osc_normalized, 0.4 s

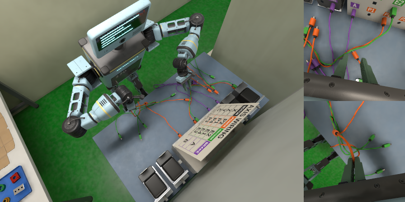R 350 -129 196, 5 10 -99, 92 -39 0, 4. L 464 262 143, 50 0 -87, 0 -100 1, 31. Base. Camera 805 -272 1198, -37 23 -90, 64 76 -7

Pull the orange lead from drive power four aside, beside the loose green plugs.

[0.064, -0.077, 0.042, -0.010, 0.012, -0.200, 1.00, 0.000, 0.000, 0.000, 0.000, 0.000, 0.000, 0.43, 0.000, 0.000, 0.000]
